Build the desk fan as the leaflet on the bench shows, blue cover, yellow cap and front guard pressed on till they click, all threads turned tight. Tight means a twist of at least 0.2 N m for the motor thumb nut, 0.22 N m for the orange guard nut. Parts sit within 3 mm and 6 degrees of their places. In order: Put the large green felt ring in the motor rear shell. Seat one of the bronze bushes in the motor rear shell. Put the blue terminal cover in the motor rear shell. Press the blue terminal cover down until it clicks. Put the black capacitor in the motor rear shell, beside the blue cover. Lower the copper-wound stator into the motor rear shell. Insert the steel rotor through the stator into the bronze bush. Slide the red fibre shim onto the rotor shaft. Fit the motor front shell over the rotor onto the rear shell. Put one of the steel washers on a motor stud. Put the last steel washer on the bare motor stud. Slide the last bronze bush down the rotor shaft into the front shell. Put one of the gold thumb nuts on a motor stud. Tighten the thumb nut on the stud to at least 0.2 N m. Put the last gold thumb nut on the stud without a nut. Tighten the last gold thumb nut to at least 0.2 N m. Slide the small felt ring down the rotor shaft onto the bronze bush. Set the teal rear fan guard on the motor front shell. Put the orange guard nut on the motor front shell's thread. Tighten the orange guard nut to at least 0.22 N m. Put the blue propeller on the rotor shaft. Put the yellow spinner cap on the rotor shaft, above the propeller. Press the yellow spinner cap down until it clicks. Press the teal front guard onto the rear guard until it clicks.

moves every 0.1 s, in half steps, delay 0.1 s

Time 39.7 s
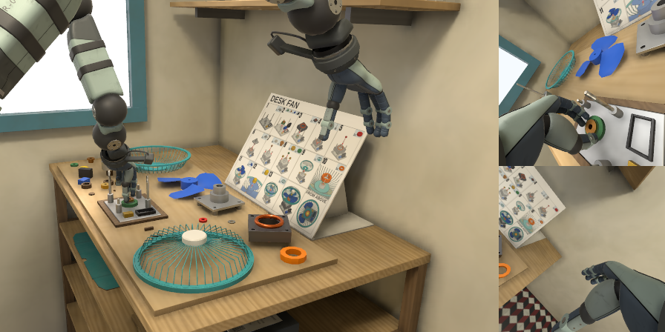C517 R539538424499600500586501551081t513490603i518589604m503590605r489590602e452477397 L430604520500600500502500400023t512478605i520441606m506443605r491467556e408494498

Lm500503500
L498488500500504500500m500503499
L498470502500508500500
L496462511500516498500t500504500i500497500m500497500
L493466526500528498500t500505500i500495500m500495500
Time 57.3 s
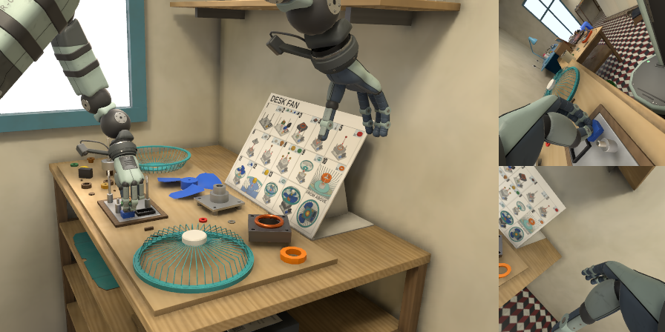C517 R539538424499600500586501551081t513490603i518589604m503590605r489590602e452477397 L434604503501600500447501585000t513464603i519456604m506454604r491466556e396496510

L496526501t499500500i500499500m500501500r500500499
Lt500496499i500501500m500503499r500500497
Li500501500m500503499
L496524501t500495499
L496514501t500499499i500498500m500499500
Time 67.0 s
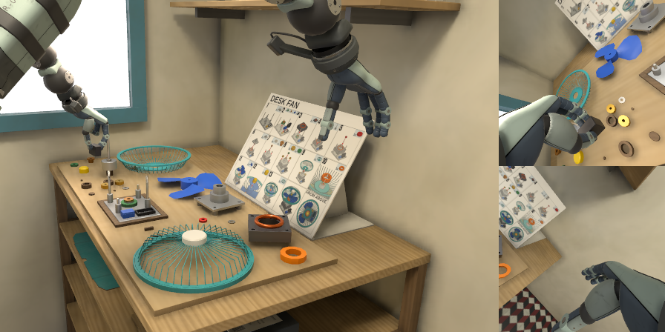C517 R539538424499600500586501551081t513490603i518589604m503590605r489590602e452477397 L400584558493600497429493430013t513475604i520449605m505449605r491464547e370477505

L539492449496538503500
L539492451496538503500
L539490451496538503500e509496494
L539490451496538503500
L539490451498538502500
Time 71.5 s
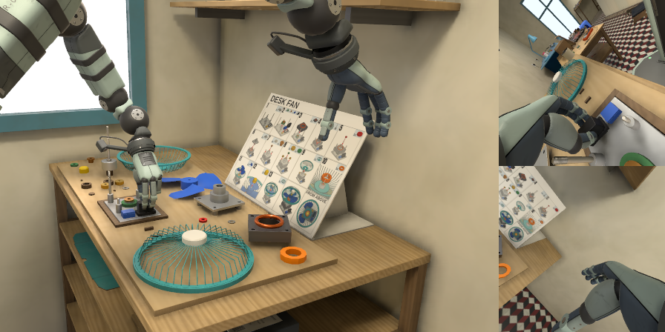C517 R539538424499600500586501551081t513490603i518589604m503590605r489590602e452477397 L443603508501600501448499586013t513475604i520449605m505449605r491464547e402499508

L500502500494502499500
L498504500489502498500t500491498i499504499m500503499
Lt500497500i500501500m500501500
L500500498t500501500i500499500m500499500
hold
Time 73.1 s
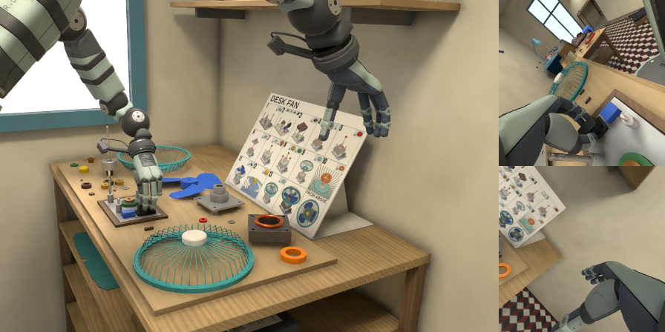C517 R539538424499600500586501551081t513490603i518589604m503590605r489590602e452477397 L443604508501600496449504586020t512477604i520444605m506444605r492466554e401502510

L500494498
L498474498
L500450498
L504428497500496500500
L513422495500490502500t500501500i499498500m500498500
L548440496500480502500t500505500i499495500m500495500
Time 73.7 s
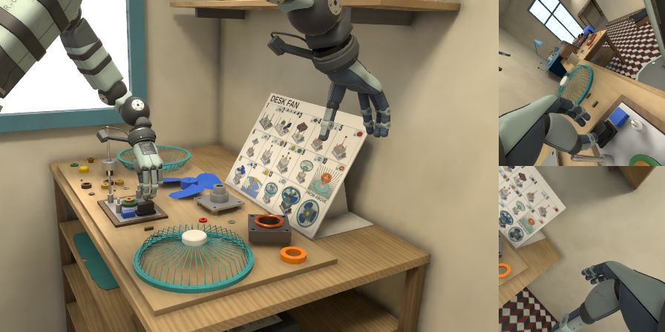C517 R539538424499600500586501551081t513490603i518589604m503590605r489590602e451477397 L444595508501600496448504585020t512477604i520444605m506444605r492466555e398495508

L587468495500470500500t500507500i500493500m500492500
L609490494500464500500i500494500
L611502494500462502500
L609506494502462502500
L609506492502462500500
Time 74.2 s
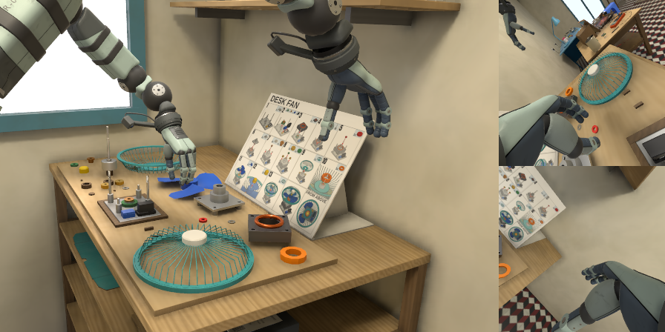C517 R539539424499600500586501551081t513490603i518589604m503590605r489590602e452477397 L465587507500600497427502569035t512484604i520437605m506436605r492466555e402495505

L608504491502462500500
L608506489502462500500
L608506478502462500500
L604508467502464500500
L596508452502464500500
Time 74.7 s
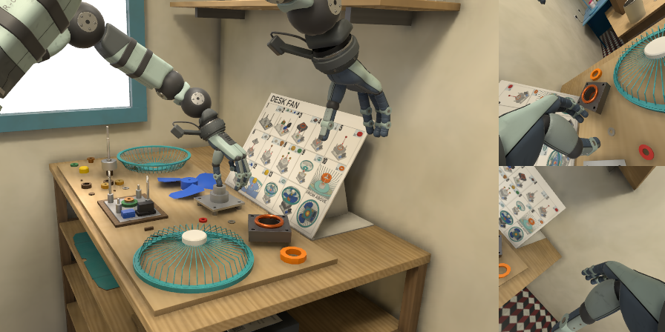C517 R539538424499600500586501551081t513490603i518589604m503590605r489590602e451477397 L495589505500600498408501540035t512484604i520436605m506436605r492466555e415505498

L592510441502462500500
L587512436504462499500
L579516435504464499500
L556526452502474500500
L529534472500484500500
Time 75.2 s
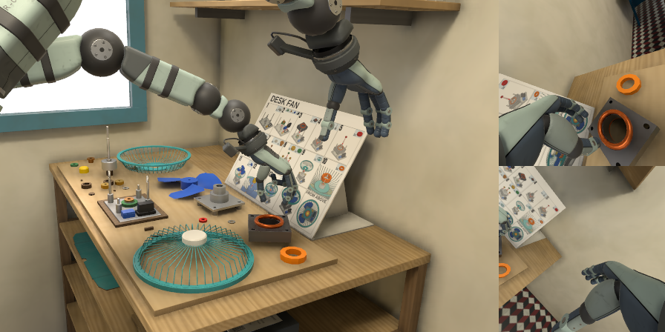C517 R539538424499600500586501551081t513490603i518589604m503590605r489590602e451476397 L519592490500600499400500507035t512484604i520436605m506436605r492466555e428518481

L508524490500492500500
hold
hold
L494498501
L494500501
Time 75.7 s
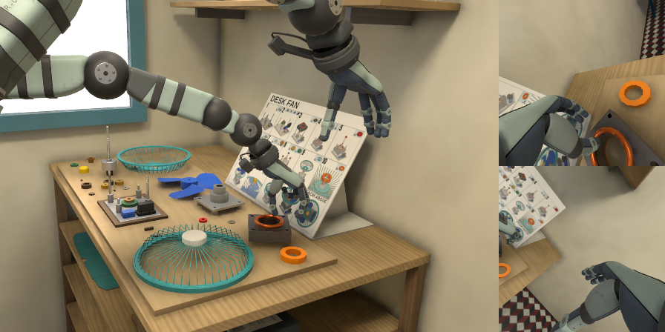C517 R539539424499600500586501551081t513490603i518589604m503590605r489590602e451476397 L524597486499600499400499499035t512484604i520436605m506436605r492466555e431526477

L494514501
L494528501
L494536499
L494534499
L494526499
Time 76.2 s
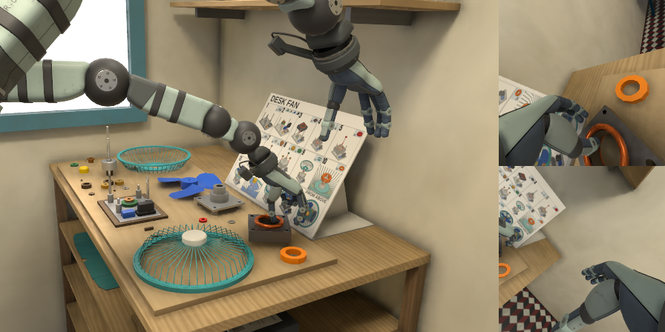C517 R539539424499600500586501551081t513490603i518589604m503590605r489590602e451477397 L524603487499600499400499499035t512484604i520436605m506436605r492466555e431530477

L494518499
L494508499
hold
hold
Lt500498500i500502500m500502500
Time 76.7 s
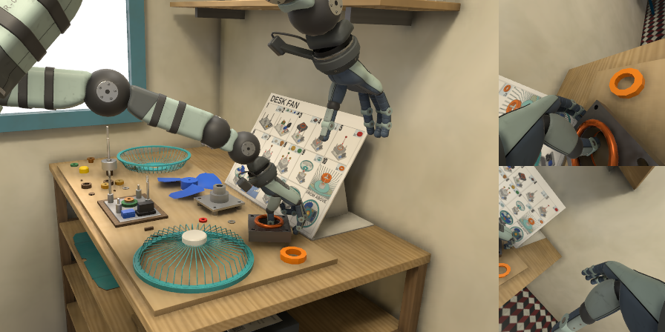C517 R539539424499600500586501551081t513490603i518589604m503590605r489590602e451476397 L523607487500600499400500499035t512484604i520436605m506436605r492466555e431535477

Lt500494500i500505500m500505500
Li500505500
Lt500495500i500506500m500505500
Lt500496500i500506500m500505500
Lt500496500i500506500m500505500
Lt500496500i500506500m500505500
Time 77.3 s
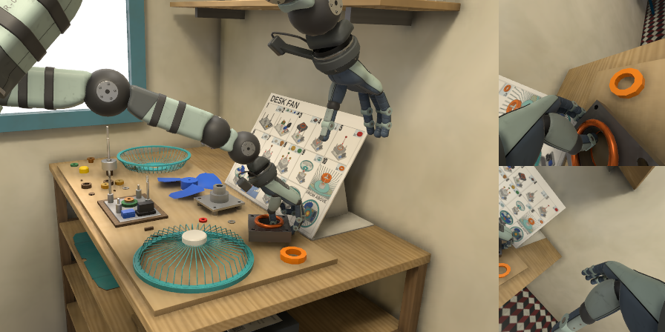C517 R539539424499600500586501551081t513490603i518589604m503590605r489590602e451476397 L523607487500600499400500499020t512477604i520445606m506444605r492466555e431534477

Lt500501500i500501500m500505500
Lt501493498i499505498m499503498
Lt502477492i498512496m499509496r500500498
Lt504465483i497518493m499515492
Lt505463481i497519492m499516492r500500498
Li498520491m499517491r500500498
L496492499r500500498
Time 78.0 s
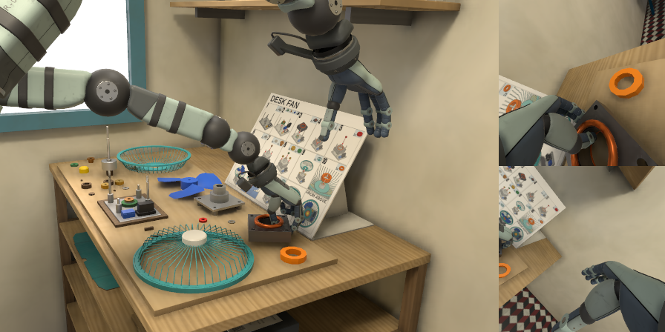C517 R539539424499600500586501551081t513490603i518589604m503590605r489590602e451476397 L523607487500600499400500499015t512475604i518447605m505447605r492466553e431534477

L496486499r500500498
L496478499502500498500i492518492r500500498
L494470501
L494460501t505463480m499516492r500500498
L496456499500500500500
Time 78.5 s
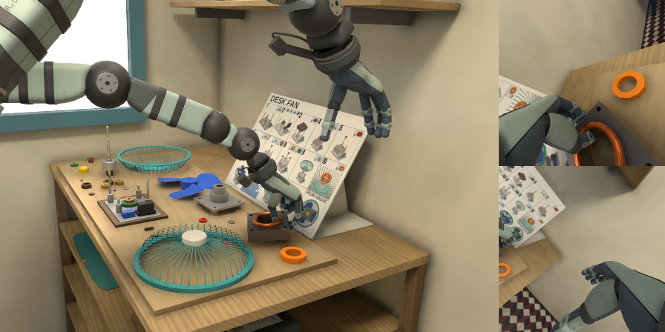C517 R539539424499600500586501551081t513490603i518589604m503590605r489590602e451476397 L523604487500600500400500499015t512476605i518448605m505448604r492466550e431531477

L496468499r500499498
L494478499
L494488499
L496490499500500502500
Lm498515494r500499499
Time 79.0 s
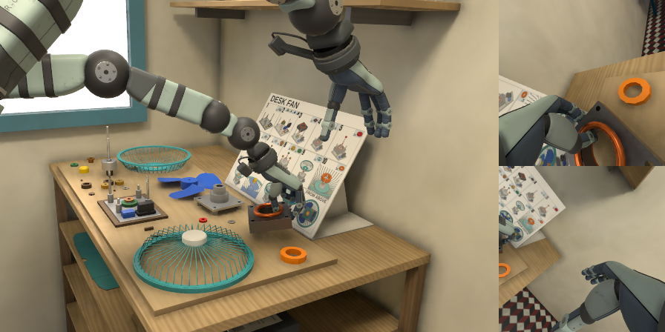C517 R539539424499600500586501551081t513490603i518589604m503590605r489590602e451476397 L524599487501600500400501499015t513476605i517448605m507448604r492465548e431526477

L494492499
hold
hold
L492492500
L490490500
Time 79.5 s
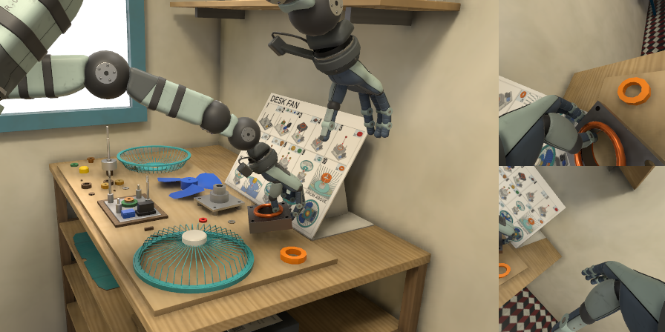C517 R539539424499600500586501551081t513490603i518589604m503590605r489590602e451476397 L524599487500600500400500499015t513476605i517448605m507448604r491464547e431526477

L490490500498500502500
hold
hold
hold
L489482518500496502500t504462480i500518493m497515493
L481470538501494504500
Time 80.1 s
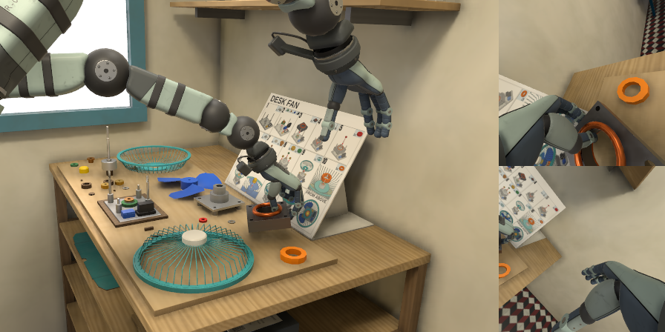C517 R539539424499600500586501551081t513490603i518589604m503590605r489590602e451476397 L523599487500600500400500499015t513476605i517448605m507448604r491464547e431525477

L464462552499490504500
L443462552499488504500
L427464545499488504500t503462480i496516493m502514493
L420468537499488504500
L418474531497488505500
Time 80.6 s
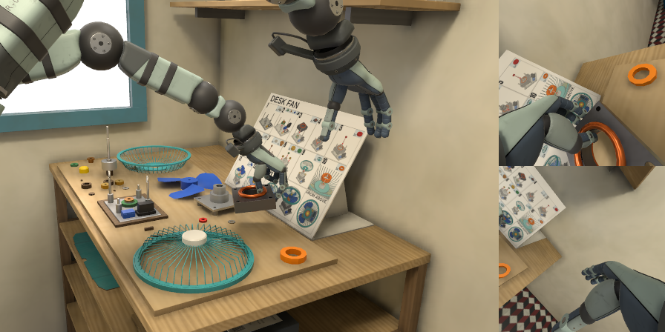C517 R539539424499600500586501551081t513490603i518589604m503590605r489590602e451476397 L513592499498600499401498490015t513476605i520448605m503448604r491464547e425511484

L418476529497488507500
L416478527499488506500e456450527
L418476527499488504500e455454527
L418476527499488504500e455456521
L416474527499486506500e456458515
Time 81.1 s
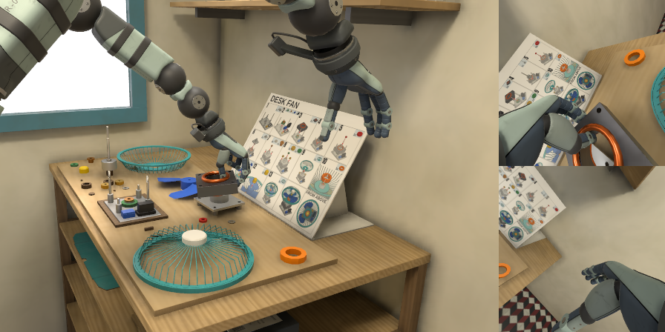C517 R539539424499600500586501551081t513490603i518589604m503590605r489590602e451477397 L491587507495600497402495479015t511476604i518448605m506447604r491464547e413494491

L418476527497488507500e456464515
L418476527497488507500e454466515
L418478527499488504500e454468513
L418478527499488504500e451472512
L418476527497488507500e451474510
